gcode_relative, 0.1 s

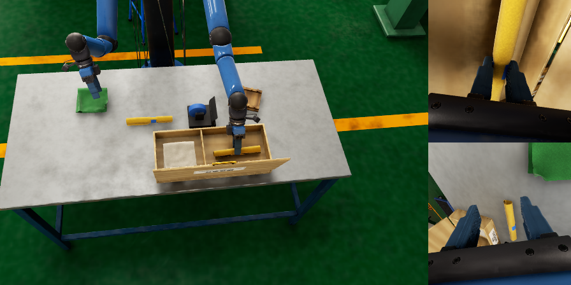R 540 -323 1009, 51 18 -84, -86 4 -51, 60. L 849 243 916, 57 -3 -82, 82 -4 57, 23. Base. Camera 1534 -88 2312, -46 15 -88, 18 98 8

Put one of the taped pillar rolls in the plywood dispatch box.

T2 G91 G1 X0.1 Y0.1 Z-1.7 A0.0 B0.0 C0.0 S0.9
